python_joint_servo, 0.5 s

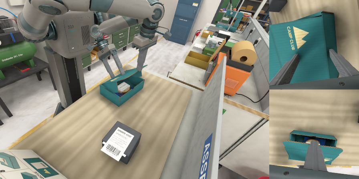R joints 123 12 -115 78 -51 84 58, 628 -28 225, -6 1 -100, -2 -100 -1, 0. L joints 111 5 -104 136 -115 93 41, 484 -26 111, 64 -2 -76, -76 2 -64, 90. Torso joints 633. Base. Camera 930 -551 584, -39 66 -64, 80 59 12
right.servo_j([2.153, 0.203, -1.999, 1.364, -0.897, 1.466, 1.010])
right.gripper.move(0.000)
left.servo_j([1.944, 0.094, -1.811, 2.376, -2.002, 1.615, 0.718])
left.gripper.move(0.090)
torso.move(0.633)
base.move(0.000, 0.000, 0.000)

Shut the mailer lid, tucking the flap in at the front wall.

right.servo_j([2.024, 0.194, -2.047, 1.368, -0.981, 1.355, 1.008])
right.gripper.move(0.001)
left.servo_j([1.939, 0.098, -1.814, 2.369, -2.006, 1.609, 0.712])
